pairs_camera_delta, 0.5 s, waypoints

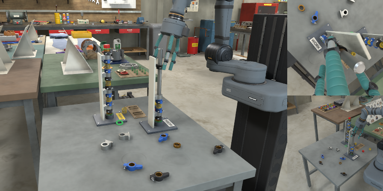R 85 -130 1070, -24 95 19, -82 -9 -57, 76. Base. Camera 529, 1 -94 -34

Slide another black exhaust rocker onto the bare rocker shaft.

position x=+0 y=+101 z=+38 rotation rx=-1.4 ry=-0.7 rz=+1.9 grip=-4 | base forward=+0 left=+0 turn_left=+0.0
